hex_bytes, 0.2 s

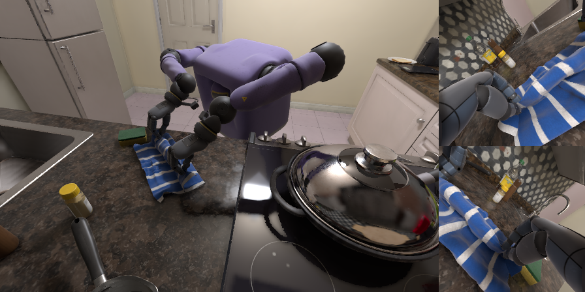R -212 397 584, -21 96 -16, -74 -26 -62, 0, tips 17 33 106, 26 42 107, 7 42 107. L -106 395 408, -15 98 -9, 83 17 52, 0, tips 17 -30 107, 26 -41 107, 7 -41 107. Camera 430, 1 61 79, 100 -1 0

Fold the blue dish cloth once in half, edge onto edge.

7E58A28FC800800800FED8008008008008008008008008008027438E57FB7F5801FFF800800800800800800800800800
